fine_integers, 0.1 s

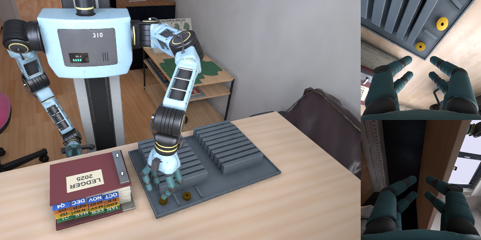R 267 -111 622, 98 15 13, -15 12 98, 16, tips 19 -16 131, 19 17 131, -19 16 131, -19 -16 131. L 629 175 837, 10 -10 -99, 73 68 0, 34, tips 19 25 131, 19 -25 131, -19 -25 131, -19 25 131. Base. Camera 1111 73 1438, -77 23 -59, 25 97 6
26723,-11093,62219,9401,12591,12777,1619,1894,-1588,13116,1857,1651,13112,-1857,1569,13090,-1857,-1607,13104,62931,17489,83660,12027,27571,-831,3376,1866,2509,13058,1857,-2488,13109,-1857,-2464,13109,-1857,2515,13087,0,0,0

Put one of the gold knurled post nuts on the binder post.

26735,-11088,62212,9403,12590,12778,1671,1895,-1608,13122,1857,1641,13117,-1857,1577,13085,-1857,-1596,13108,62860,17451,82462,11911,27628,-833,3364,1866,2429,13052,1857,-2505,13107,-1857,-2478,13106,-1857,2521,13081,-4,-3,-2
